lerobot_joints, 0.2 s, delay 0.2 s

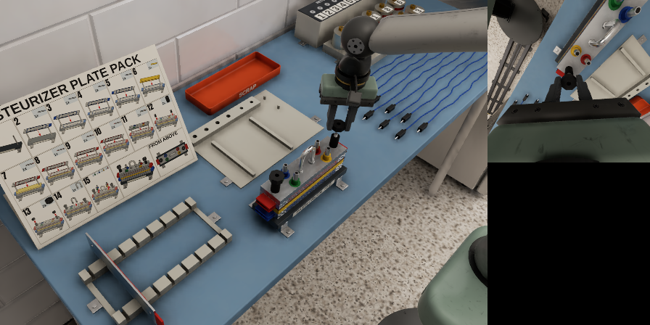R joints 2 10 19 102 -4 68 -115, 476 117 1030, 0 0 -100, 73 69 0, 29. Torso joints 433. Base. Camera 95 825 1724, 47 -50 -73, -70 -71 4
{"j1.pos": 1.7, "j2.pos": 10.3, "j3.pos": 19.0, "j4.pos": 101.9, "j5.pos": -3.7, "j6.pos": 68.2, "j7.pos": -115.0, "grip.pos": 26, "t1.pos": 433.2, "forward.pos": 0.0, "left.pos": 0.0, "turn_left.pos": 0.0}

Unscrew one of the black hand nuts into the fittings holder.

{"j1.pos": 3.2, "j2.pos": 16.4, "j3.pos": 14.9, "j4.pos": 90.0, "j5.pos": -4.5, "j6.pos": 73.9, "j7.pos": -103.9, "grip.pos": 0, "t1.pos": 433.1, "forward.pos": 0.0, "left.pos": -0.2, "turn_left.pos": 0.0}
